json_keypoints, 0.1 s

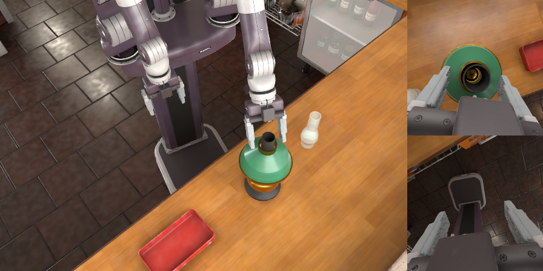R 321 -141 1159, 0 0 -100, 0 -100 0, 94. L 587 66 1166, 48 -11 -87, -23 -97 0, 80. Base. Camera 1054 -275 2021, -54 18 -82, 41 91 -7
{"right": {"points": [321.6, -141.0, 1278.8, 321.4, -84.0, 1158.8, 321.4, -198.0, 1158.9]}, "left": {"points": [529.8, 79.5, 1270.1, 575.8, 17.4, 1165.6, 598.3, 114.9, 1165.5]}, "base": [0.0, 0.0, 0.000]}

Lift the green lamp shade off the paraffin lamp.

{"right": {"points": [321.2, -141.0, 1278.9, 321.1, -84.1, 1158.9, 321.1, -198.1, 1158.9]}, "left": {"points": [536.1, 78.2, 1257.7, 582.7, 16.0, 1153.5, 605.3, 113.4, 1153.4]}, "base": [0.0, -0.1, 0.000]}
